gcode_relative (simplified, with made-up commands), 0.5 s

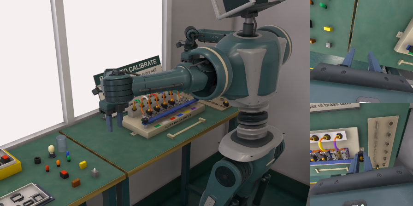R 480 -235 159, 1 0 -100, 15 -99 0, 14. L 365 358 126, 0 0 -100, 2 -100 0, 40. Base. Camera -692 1211 849, 64 -65 -42, -71 -70 0

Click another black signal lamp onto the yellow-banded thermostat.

T1 G91 G1 X-33.8 Y104.5 Z-18.4 A-0.2 B-0.1 C-7.1 S0.0
